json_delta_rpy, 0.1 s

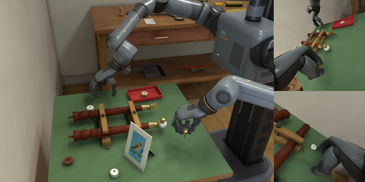R 677 -95 766, 0 0 -100, 97 -25 0, 61, tips 17 8 124, 27 85 125, 6 86 124, -13 40 66. L 455 252 786, 0 1 -100, -80 61 0, 11, tips 18 -33 123, 25 -61 125, 6 -60 124, -14 -43 56. Base. Camera 844 870 1422, -26 -79 -55, -95 31 0

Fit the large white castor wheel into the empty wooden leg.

{"right": {"position": {"x": 18.2, "y": 1.5, "z": -2.9}, "rotation": {"roll": -0.3, "pitch": 0.1, "yaw": 0.0}}, "left": {"grip": 0.00}}
